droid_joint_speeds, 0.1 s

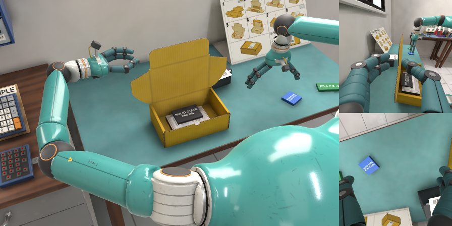R joints 97 81 -72 99 96 -85 -38, 521 -321 116, 2 0 -100, 20 98 0, 126, tips 0 -93 134, 12 91 135, -12 92 135. L joints 80 63 -38 67 150 -68 13, 635 165 289, 14 -98 -14, -99 -13 -3, 24, tips 0 21 145, 12 -20 146, -12 -20 146. Torso joints 411. Base. Camera -316 377 952, 69 -24 -69, -36 -93 -4

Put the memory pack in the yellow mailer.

[-0.26, 0.37, 0.05, -0.19, 0.03, 0.12, -0.43, 0.00, 0.000, 0.000, 0.000, 0.000, 0.000, 0.000, 0.000, 0.000, 0.000, 0.00, 0.00, 0.00, -0.01, 0.00, 0.00, 0.00, 0.81, 0.000, 0.000, 0.000, 0.000, 0.000, 0.000, 0.000, 0.000, 0.000, 0.000, 0.000, 0.000, 0.00]
